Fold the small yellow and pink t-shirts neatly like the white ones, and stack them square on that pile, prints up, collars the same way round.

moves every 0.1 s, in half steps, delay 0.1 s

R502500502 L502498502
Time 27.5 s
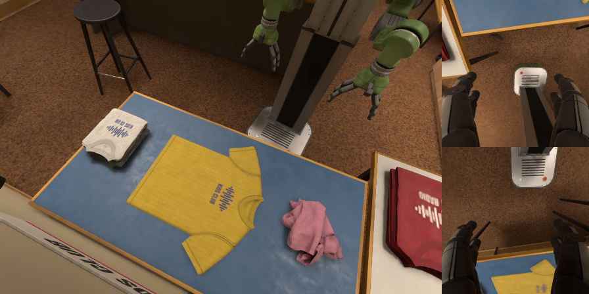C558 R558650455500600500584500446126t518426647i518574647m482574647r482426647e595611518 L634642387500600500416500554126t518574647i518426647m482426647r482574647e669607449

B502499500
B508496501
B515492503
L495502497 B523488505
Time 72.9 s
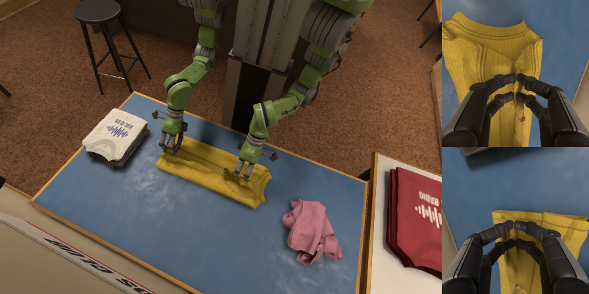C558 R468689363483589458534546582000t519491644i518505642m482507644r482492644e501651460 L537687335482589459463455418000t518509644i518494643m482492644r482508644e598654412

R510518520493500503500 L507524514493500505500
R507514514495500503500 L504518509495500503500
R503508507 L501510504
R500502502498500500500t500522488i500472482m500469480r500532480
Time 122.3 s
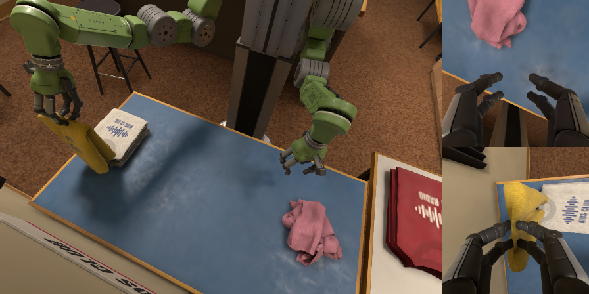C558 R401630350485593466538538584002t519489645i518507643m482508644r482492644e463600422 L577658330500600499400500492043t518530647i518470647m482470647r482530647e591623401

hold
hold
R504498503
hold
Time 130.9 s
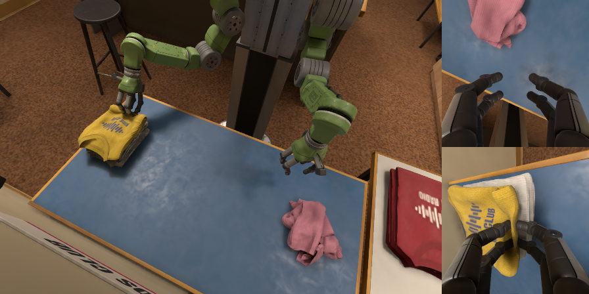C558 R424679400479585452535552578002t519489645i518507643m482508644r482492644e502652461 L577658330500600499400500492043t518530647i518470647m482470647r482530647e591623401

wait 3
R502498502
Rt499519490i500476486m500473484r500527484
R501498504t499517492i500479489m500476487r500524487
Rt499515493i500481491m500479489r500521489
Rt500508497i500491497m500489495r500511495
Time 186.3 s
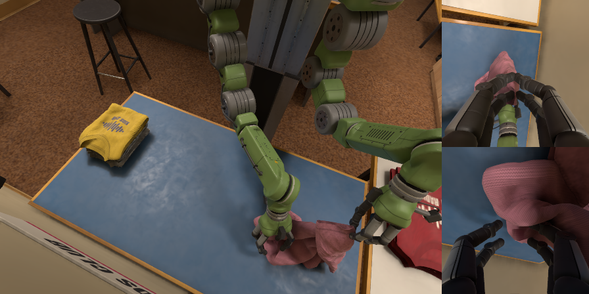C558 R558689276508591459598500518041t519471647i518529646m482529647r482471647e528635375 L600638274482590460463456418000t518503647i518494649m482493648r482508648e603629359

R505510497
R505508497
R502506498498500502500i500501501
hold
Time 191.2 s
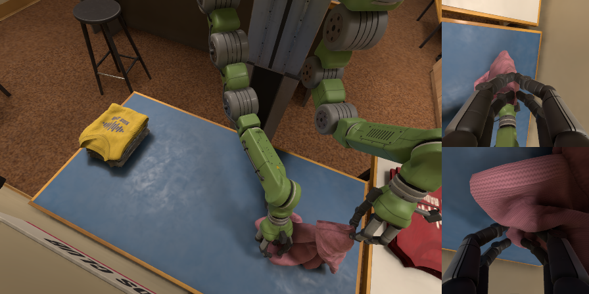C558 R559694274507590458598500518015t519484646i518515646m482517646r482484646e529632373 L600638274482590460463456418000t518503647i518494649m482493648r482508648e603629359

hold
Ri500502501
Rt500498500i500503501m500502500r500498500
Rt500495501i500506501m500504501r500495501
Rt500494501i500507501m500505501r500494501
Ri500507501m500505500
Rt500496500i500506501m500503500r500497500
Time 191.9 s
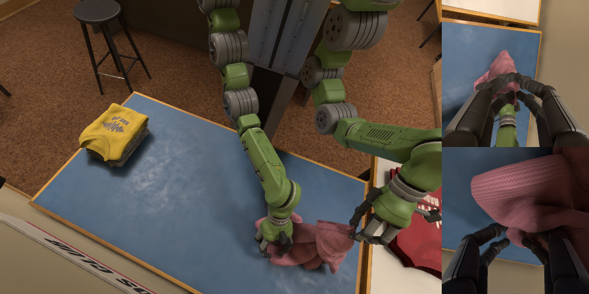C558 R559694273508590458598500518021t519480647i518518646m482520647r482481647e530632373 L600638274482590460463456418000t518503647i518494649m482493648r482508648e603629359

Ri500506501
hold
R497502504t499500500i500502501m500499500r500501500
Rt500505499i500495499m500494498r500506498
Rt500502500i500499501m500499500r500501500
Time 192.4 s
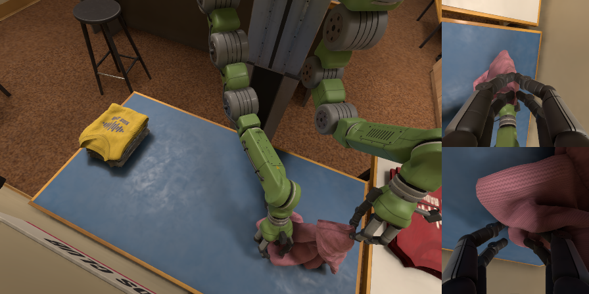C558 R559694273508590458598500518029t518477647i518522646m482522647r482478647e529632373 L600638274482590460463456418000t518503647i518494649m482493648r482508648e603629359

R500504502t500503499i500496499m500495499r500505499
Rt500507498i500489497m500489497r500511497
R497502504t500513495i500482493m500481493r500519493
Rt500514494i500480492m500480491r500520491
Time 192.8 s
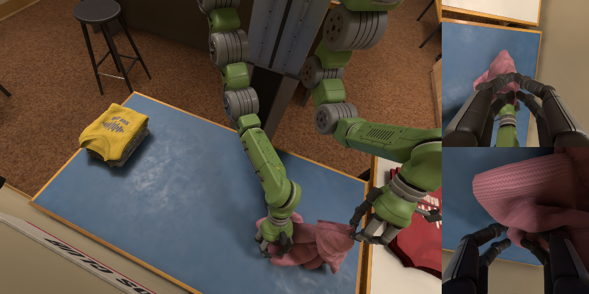C558 R559694273508590458598500518015t518484645i518515644m482513644r482487644e530631373 L600638274482590460463456418000t518503647i518494649m482493648r482508648e603629359

Rt500511496i500485494m500486494r500514494
R500500502t500504500i500495500m500494499r500506499
Rt500501501i500500501m500499501r500502501
Rt500499502i500501502m500500502r500500502
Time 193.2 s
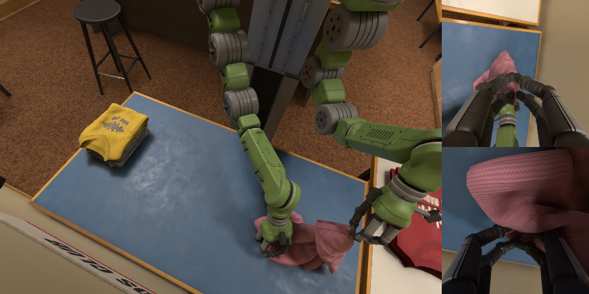C558 R559694273507590458598500518000t518490643i518506642m482506642r482494642e530632373 L600638274482590460463456418000t518503647i518494649m482493648r482508648e603629359

Ri500503502m500502501r500498501
Rt500498501i500503502m500502501r500498501
Rt500498501i500503502m500502501r500498501
R500502502i500503502r500498501
Rt500498501i500504502m500503501r500497501
Rt500497501i500505502m500504501r500496501
Rt500497502i500506503m500505502r500495502
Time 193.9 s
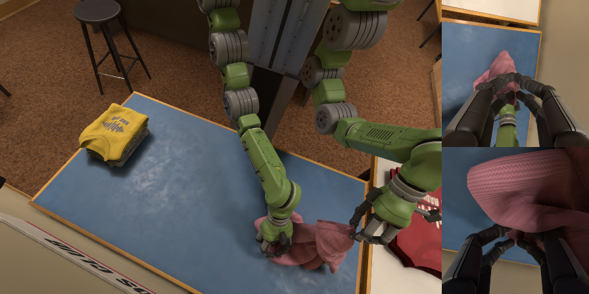C558 R559694273507590458598500518004t518489645i518509644m482510645r482490645e530631373 L600638274482590460463456418000t518503647i518494649m482493648r482508648e603629359

R497502504t500498502i500504503m500502502r500498502
Rt500501500i500499500m500496499r500504499
Rt500506498i500492497m500488495r500512495
Rt500507497i500490496m500488495r500513495
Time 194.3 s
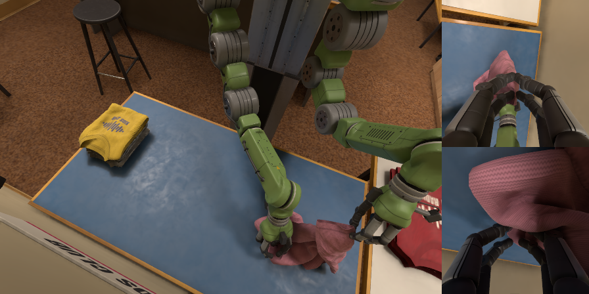C558 R559694273507590458598500518005t518489646i518510645m482511646r482489646e530631373 L600638274482590460463456418000t518503647i518494649m482493648r482508648e603629359

hold
Rt500506497i500490496m500491496r500509496
Rt500508497i500488495m500488495r500512495
Rt500513494i500481490m500481490r500518490
Rt500517492i500477487m500477487r500523487
Rt500521488i500471481m500471481r500528481
Rt500522488i500469481m500471481r500529481
Ri500469480r500530480
R499502504m500471481
Rt500522487
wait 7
R493498503
R485492503502498502500
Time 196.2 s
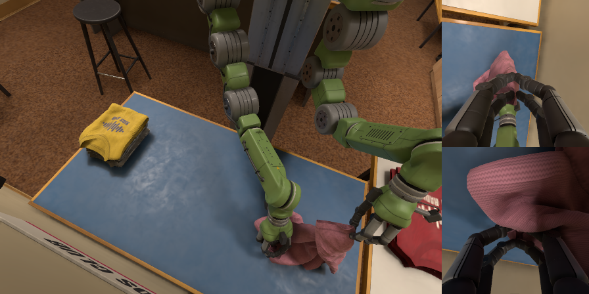C558 R559694273507590458598500518000t518492645i518507644m482505644r482495644e530631373 L600638274482590460463456418000t518503647i518494649m482493648r482508648e603629359

R476482505501496504500 L497494504498500500500
R470472506501494504500t500517491i500476486m500477487r500523486 L495492503498500502500
R466468507503494507500t500510496i500484493m500486494r500514493 L493492505498500502500
R465466511503494507500t500508497i500487495m500488495r500512495 L494490507
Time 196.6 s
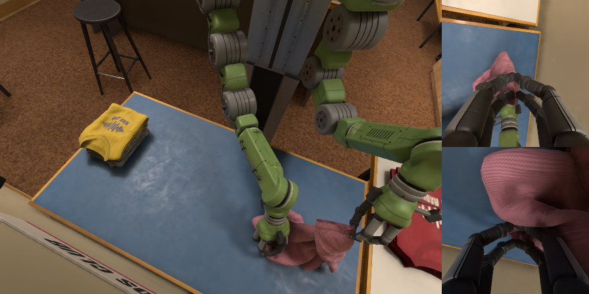C558 R555691274506591459598502521000t518492645i518507644m482505644r482495644e528633373 L599637274481589459463455419000t518503647i518494649m482493648r482508648e603630359

R467464513503494507500t500509496i500487494 L494490507498500500500
R466464515503496507500t500511495i500484493m500485493r500515493 L493490505498500502500
R463462519503496507500t500514493i500481490m500481490r500519490 L493488505496500501500
R463462523502494509500t500517491i500477487m500478487r500522487 L492486507496500501500
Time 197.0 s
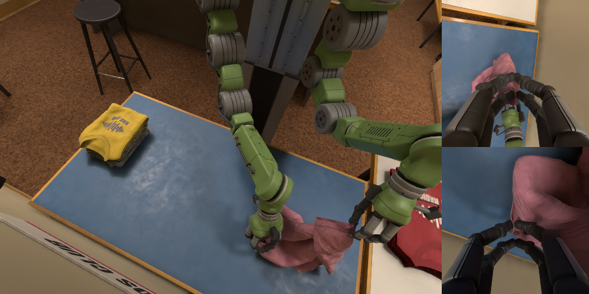C558 R548684276504592461597507525000t518491645i518506645m482506645r482495645e525635375 L598636274481589458464454419000t518503647i518494649m482493648r482508648e603630360

R462458527500492510500t500519490i500474485m500475485r500525485 L492484509496500501500
R461456531501492513500t500521488i500471482m500472482r500528482 L490484510496500501500
R456452534501492513500t500524486i500468479m500469479r500531479 L489482512495500503500
R454448533501492513500 L489480512495500503500
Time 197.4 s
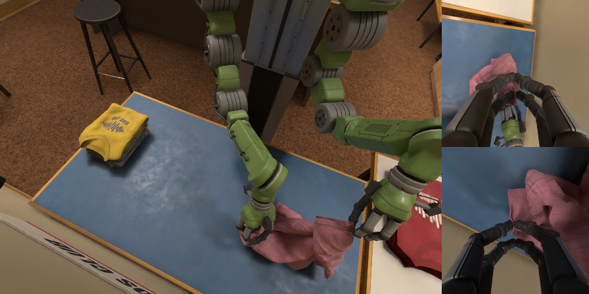C558 R540676281499592462594513530000t518492645i518506645m482505644r482495644e522638378 L597633275480587455464451421000t518503647i518494649m482493648r482508648e603630361

R453446537501492513500 L487478512495500503500
R451444539501492513500 L485476511496500501500
R451444541501492513500 L485474511496500501500
R451444541501492513500 L485474513496500501500
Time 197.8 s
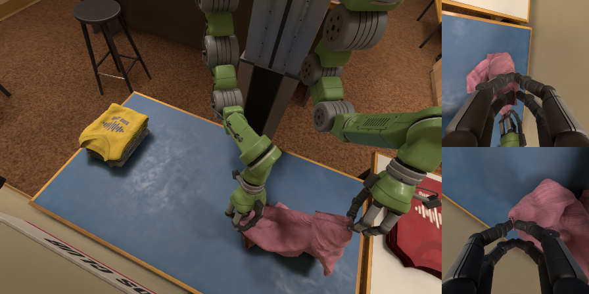C558 R530665288494592462591521536000t518492645i518506645m482505644r482495644e520640381 L594629277479585452465448422000t518503647i518494649m482493648r482508648e602629362

R448442542501492513500 L485474515495500503500
R448440542501492513500 L483474513495500503500
R450442543501492513500 L483474513495500503500
R451444541501492513500 L485474513496500501500
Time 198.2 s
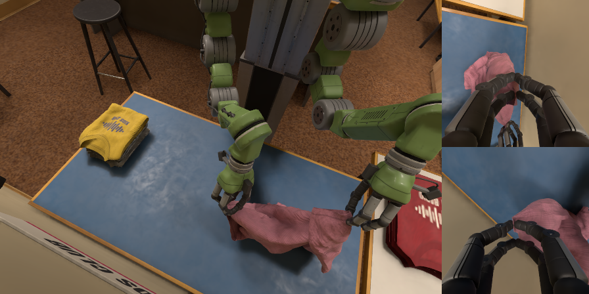C558 R519653297488591461586529541000t518492645i518506645m482505644r482495644e517640383 L591624279477583450466445424000t518503647i518494649m482493648r482508648e601628363

R453444541501492515500 L487474514496500501500
R455446540501492515500 L487476514495500503500
R455448540499492514500 L487476512495500503500
R457450538497492514500 L485476511496500501500
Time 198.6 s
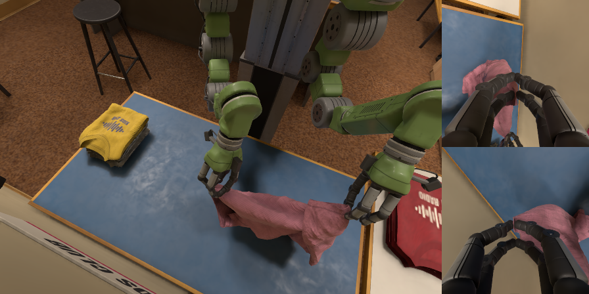C558 R509641305482590460581536547000t518492645i518506645m482505644r482495644e514637386 L588619281476581447467442426000t518503647i518494649m482493648r482508648e600627363

R457452538497492514500 L485478511496502501500
R457452538497492514500 L487480514495500503500
R459452538495490513500t500518491i500475486m500476486r500524486 L489478512495500503500
R461452539495490513500t500512495i500483492m500485493r500516492 L489478512494500501500
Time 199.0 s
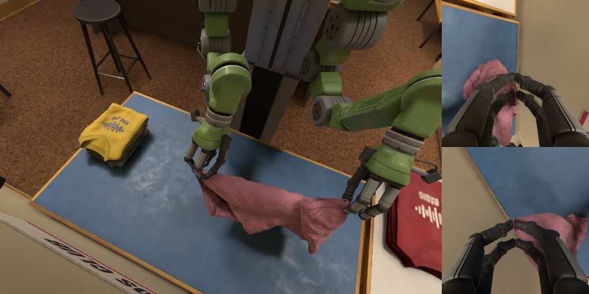C558 R500631313476587457574545551000t518492645i518506645m482505644r482495644e511633392 L585614283475579444468439428000t518503647i518494649m482493648r482508648e600626364

R461452539497492514500t500510496i500486494m500487494r500513494 L489478512494500501500
R463452539497492514500r500514493 L487478514495500503500
R463454539495492513500t500511495i500485493m500486493 L489478512495500503500
R463454539495492513500 L489478512496500501500
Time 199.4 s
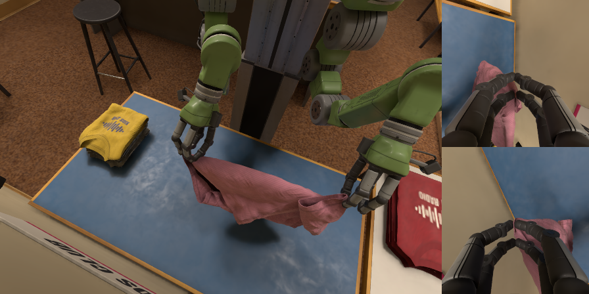C558 R492620320472583452565553554000t518491646i518506645m482505645r482495645e509629397 L583610285474577441469436430000t518503647i518494649m482493648r482508648e599626364

R463454539495490513500 L489478512496500501500
R463454539495490513500 L489480512495500503500
R466456538498492512500 L489480512495500503500
R468456536498492512500 L491480512496500501500
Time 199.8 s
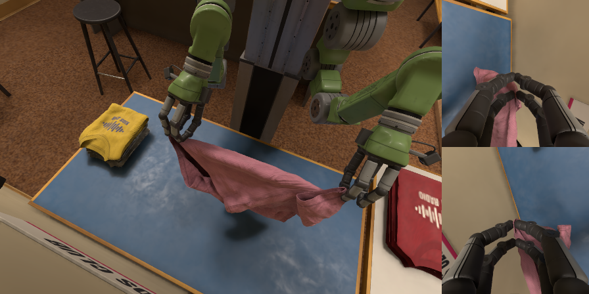C558 R484611328468578447556561556000t518491646i518506645m482505645r482495645e507626403 L580605287472574439470433432000t518503647i518494649m482493648r482508648e598625365

R473464531496494511500t500514493i500481490m500482490r500518490 L494482511496500501500
R479474524496496509500t501516492i500478488m500479488r500522488 L496486507
R489486514t501519490i500474485m500475486r500525485
Rt501521488i500471482m500472483r500528482
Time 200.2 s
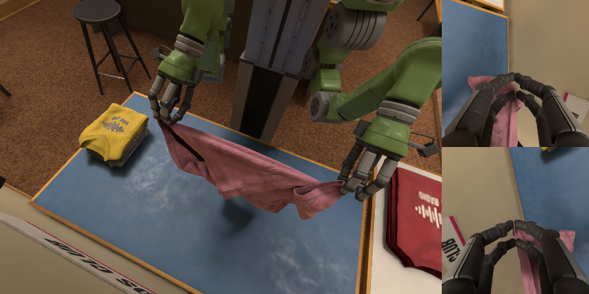C558 R479603334465574443548566557000t518492646i518506645m482505645r482495645e505624406 L578602289471572437470431434000t518503647i518494649m482493648r482508648e598624365

Rt500523486i500468479m500470480r500531479
Rt500524485i500467477m500468478r500533477
Rr500533478
R497500504i500467478
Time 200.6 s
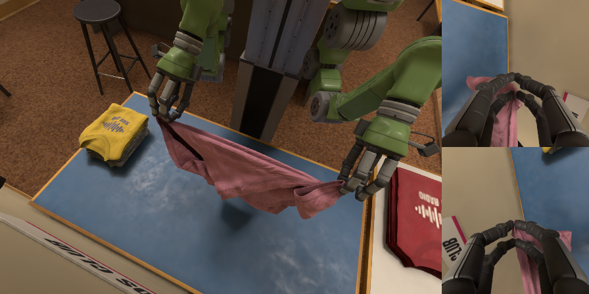C558 R478602334465574443548567557000t518492646i518506645m482504644r482495645e505624407 L578602289471572437470431434000t518503647i518494649m482493648r482508648e598624365

R497500504500500500500
hold
hold
hold
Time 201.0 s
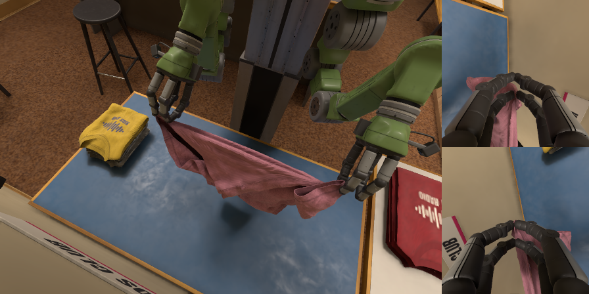C558 R478602334465574443548567557000t518492645i518506645m482504644r482495645e505624407 L578602289471572437470431434000t518503647i518494649m482493648r482508648e598624365

hold
hold
hold
hold
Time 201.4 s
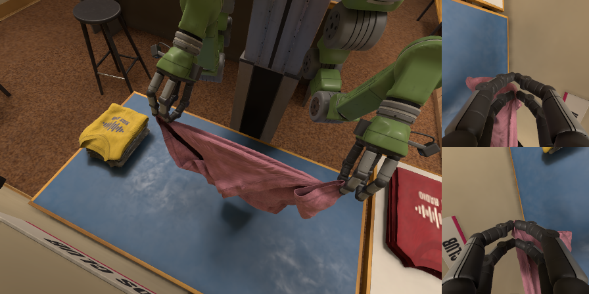C558 R478602334465574443548567557000t518492645i518506645m482504644r482495645e505624407 L578602289471572437470431434000t518503647i518494649m482493648r482508648e598624365

hold
hold
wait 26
R505508513502500500500 L507506514
R513516527 L513516527500500498500
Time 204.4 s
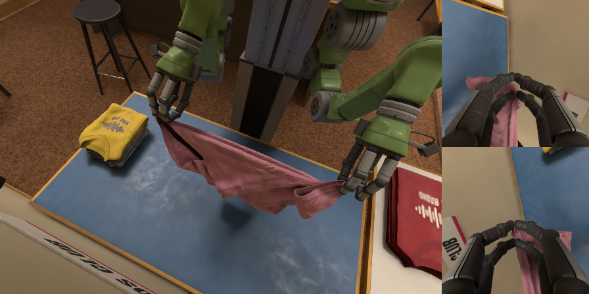C558 R478602334465574443548567557000t518492645i518506645m482504644r482495645e505624407 L578602289471572437470431434000t518503647i518494649m482493648r482508648e598624365

R518526541502498500500 L518526541502500498500
R523534548504498501500 L522534550505498497500
R522542543 L521542547505498497500
R517544534504498501500 L517546536505500497500
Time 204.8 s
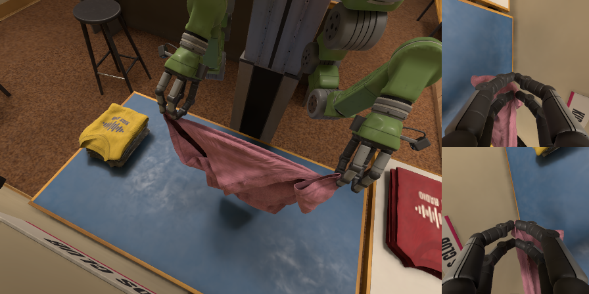C558 R482608341465575444546566559000t518492645i518506645m482504644r482495645e507627414 L581607296472574438470432433000t518503647i518494649m482493648r482508648e599628373

R510548520506498499500e504524538 L510548520507500495500
R504550509509498498500e502520531 L506550509509500496500e499508514
R500554500509500496500e501508515 L502552500509500496500e499516524
R495554493507500495500 L499554494509498496500
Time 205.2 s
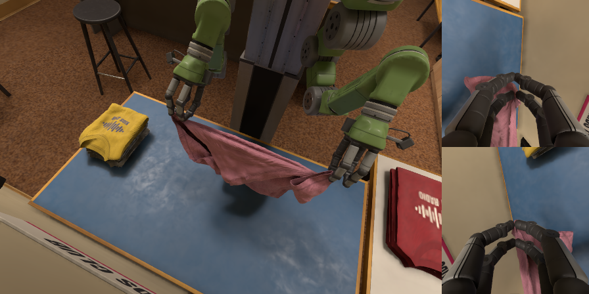C558 R485617346467577446545564562000t518492645i518506645m482504644r482495645e508633422 L583617302473577442468436430000t518503647i518494649m482493648r482508648e599633380

R492556490507500495500e498518512 L497556487509498496500e498506508
R491560486509500494500 L495560483509500496500
R491562484509502494500e496512507 L494560482509500496500
R491562484508502493500 L494560482509500496500
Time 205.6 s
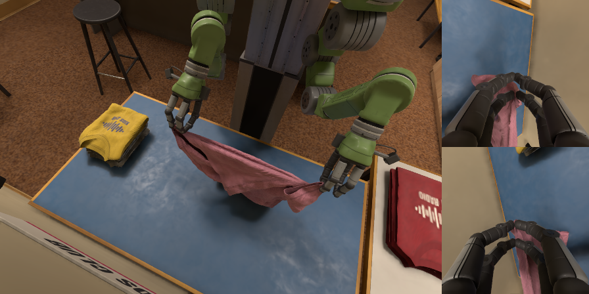C558 R484629344470581450548558566000t518492645i518506645m482504644r482495645e507637424 L582629299476581447467442426000t518503647i518494649m482493648r482508648e598636383

R493562484508500493500 L495558483509500494500
R491560486508500493500 L495558485508498493500
R491560486508500493500 L495558485507498495500
R493560486508500493500 L495558485507500495500
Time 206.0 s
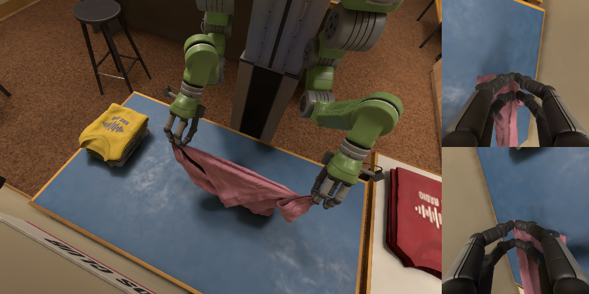C558 R482642340474586456550552569000t518493645i518506645m482504644r482495645e507641424 L581642296479586453465448422000t518503647i518494649m482493648r482508648e598640382

R493558486507500495500 L497558485509500496500
R492558488509502496500 L497558485509500496500
R494560491509502494500 L496558489509500496500
R495560493508500493500 L498558491507500495500
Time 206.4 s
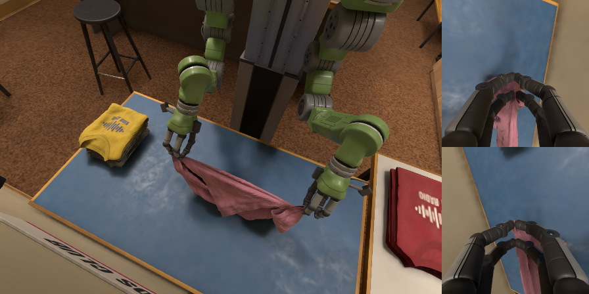C558 R480654337477589461552545572000t518493645i518506645m482504644r482495645e506645422 L579654292481589459463455419000t518503647i518494649m482493648r482508648e597643380

R498558500507500495500 L502556500507500495500
R502556509507500495500 L505556507507498495500
R506556520507500495500 L509556516507498495500
R509556526507502495500 L513554525507500495500
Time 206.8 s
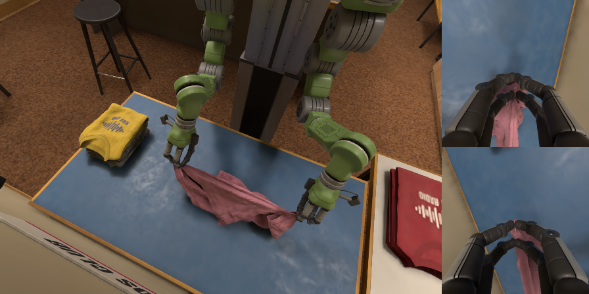C558 R480666337481592466554539575000t518493645i518506645m482504644r482495645e506648423 L579666292484592464462461416000t518503647i518494649m482493648r482508648e597646381

R512554529505502495500 L516552530507500497500
R514554532505500495500 L516552530507500497500
R513552533505500497500 L516552530505500497500
R513548533505500497500 L516546532505500497500
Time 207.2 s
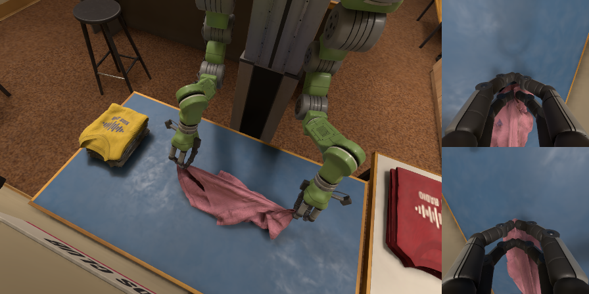C558 R483677342484594470556534576000t518493645i518506645m482504644r482495645e507651429 L581678297486594469461466414000t518503647i518494649m482493648r482508648e598649387

R512540529 L515538528
R510528522502500498500 L512528521
R505516513e502500511 L507514514e502512511
Re502506502 Le500510500
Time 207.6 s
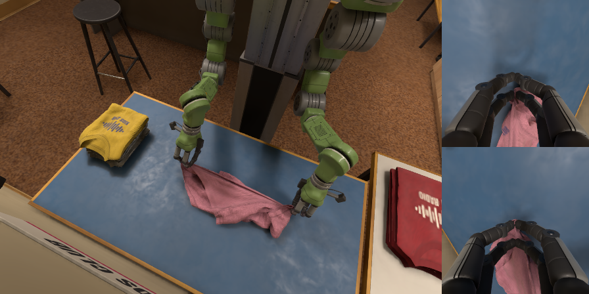C558 R485685348486595472556531577000t518493645i518506645m482504644r482495645e509653436 L584686303487595471461468414000t518503647i518494649m482493648r482508648e599650394

L504500501
R500500502
hold
hold
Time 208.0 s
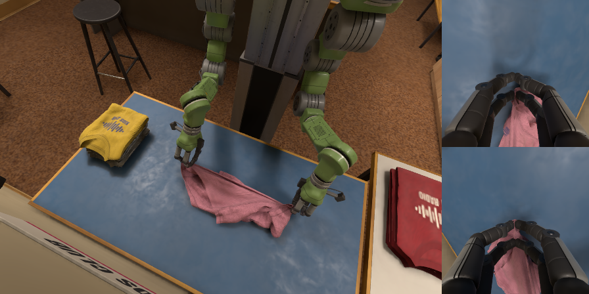C558 R485686348486595472556531577000t518493645i518506645m482504644r482495645e509654436 L584686303487595471461468414000t518503647i518494649m482493648r482508648e599652394

hold
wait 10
R502504502
R504504503t501520488i500471482m500473483r500528482
R504506501t501509495i500486493m500488494r500513493
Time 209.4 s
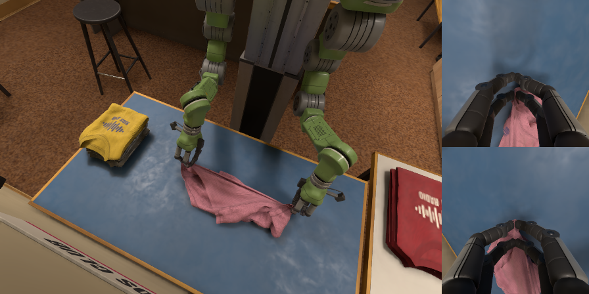C558 R485686348486595472556531577000t518493645i518506645m482504644r482495645e509654436 L584686303487595471461468414000t518503647i518494649m482493648r482508648e599652394

R506508499t501498500i500502500m500504501r500497500
R506508499t501493501i500509502m500511502r500490502
R506508499500502500500t501495501i500508502m500509502r500494501
R506508499t500491501i500511501m500511501r500490501
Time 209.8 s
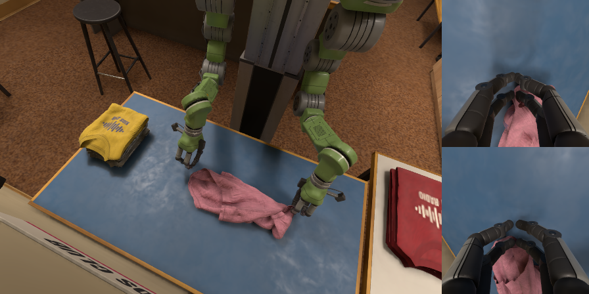C558 R486688348486595472556531577006t519488646i518511646m482510646r482490646e509654436 L584686303487595471461468414000t518503647i518494649m482493648r482508648e599652394

R508506500t500497500i500504500m500504500r500496500
R506504499500500498500t500495500i500505500m500505500r500494500
R504502501
R502502500
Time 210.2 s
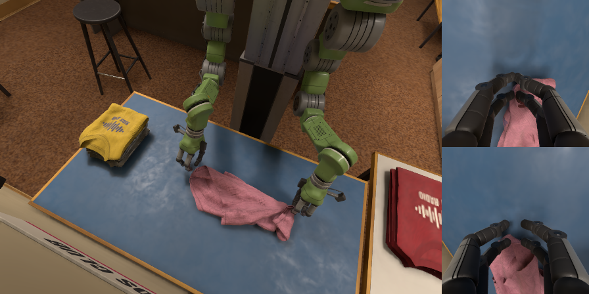C558 R488689347486595473557530577019t519482646i518518646m482518646r482483646e509654436 L584686303487595471461468414000t518503647i518494649m482493648r482508648e599652394

hold
hold
R502498502
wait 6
R502498502
R500486502502496500500
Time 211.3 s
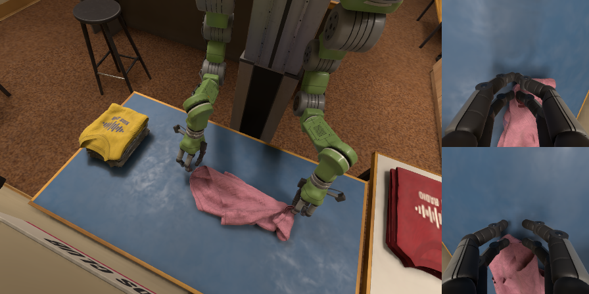C558 R488689347486595473557530577023t519481647i518519647m482519647r482481646e509654436 L584686303487595471461468414000t518503647i518494649m482493648r482508648e599652394

R495472503504492499500
R493458503504490499500
R494452501506486499500
R493460496509482498500
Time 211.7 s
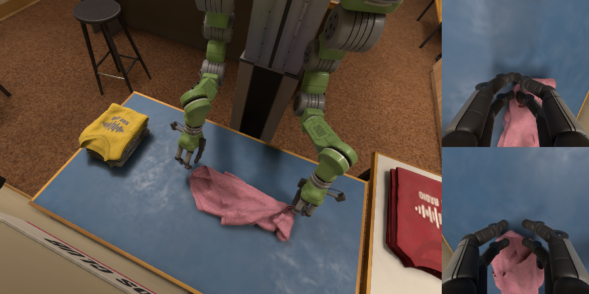C558 R487683347488596474552528581023t519481647i518519647m482519647r482481646e508653434 L584686303487595471461468414000t518503647i518494649m482493648r482508648e599652394

R496472491509480498500
R506484481508478500500
R517492469508474500500
R530494455508472500500
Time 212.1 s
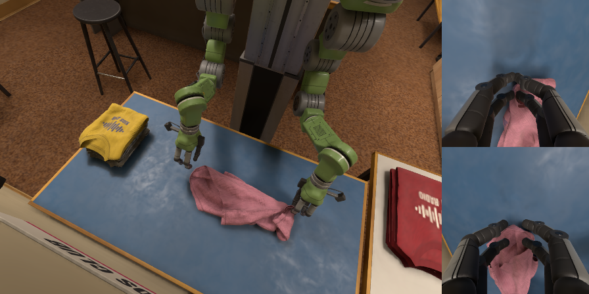C558 R488678344493598479539522589023t519480647i518519647m482519647r482481646e507649427 L584686303487595471461468414000t518503647i518494649m482493648r482508648e599652394

R541494443508472500500
R549496435508472500500
R554496430508470500500
R556496428508470500500
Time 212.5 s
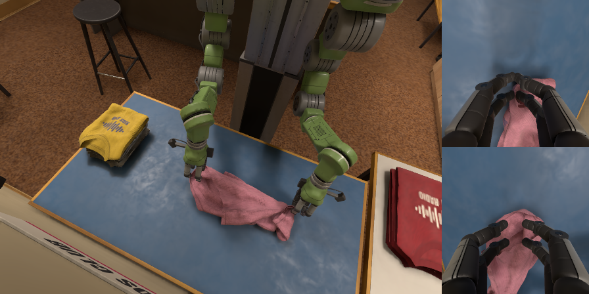C558 R496677331497599485519515597023t519480647i518519647m482519647r482481646e506645414 L584686303487595471461468414000t518503647i518494649m482493648r482508648e599652394

R556496430508472500500
R550498437508472500500
R546498446506472499500
R540502453506476499500
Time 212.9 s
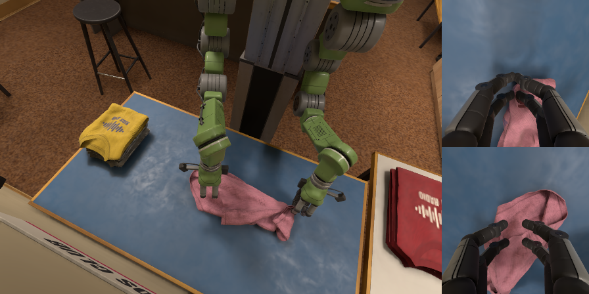C558 R508677317499600492498508600023t519480647i518519647m482519647r482481646e508639397 L584686303487595471461468414000t518503647i518494649m482493648r482508648e599652394

R533508460504482499500
R530518465504484499500
R527526469502484500500
R527530471502484500500
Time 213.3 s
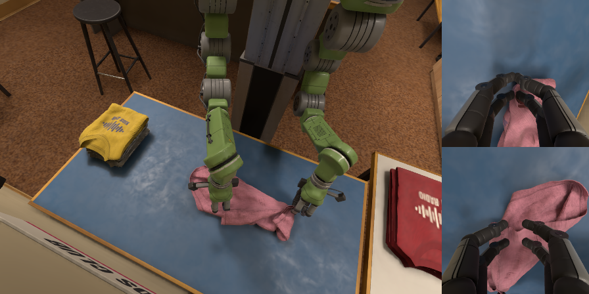C558 R515680308500600497484503599023t519480647i518519647m482519647r482481646e511634386 L584686303487595471461468414000t518503647i518494649m482493648r482508648e599652394

R526534473504486501500
R521528480502488500500
R513520488500492500500
R505510497500496500500
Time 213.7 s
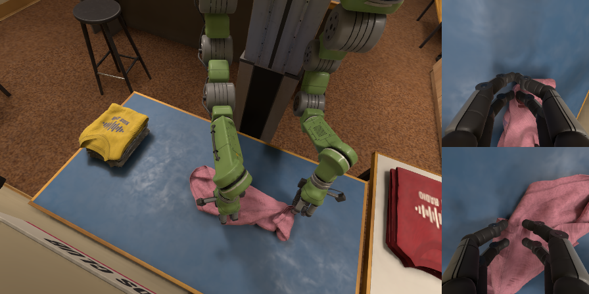C558 R520687303500600500474500597023t519480647i518519647m482519647r482481646e513633380 L585686303487595471461468414000t518503647i518494649m482493648r482508648e599652394

hold
hold
R500498502
hold
hold
